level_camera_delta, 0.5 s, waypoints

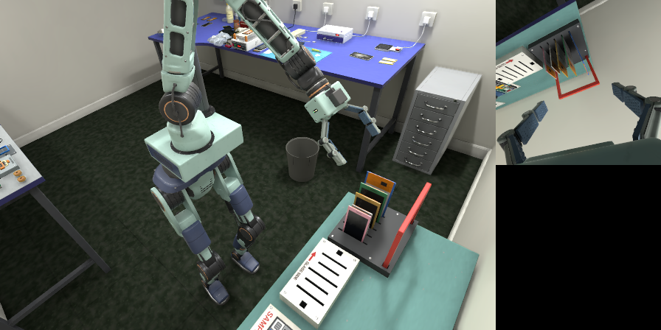R 249 501 578, 52 67 -53, 76 -8 64, 138. Base. Camera 746, -7 67 74, 99 10 0

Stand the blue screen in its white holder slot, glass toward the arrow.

R515522533494485508500
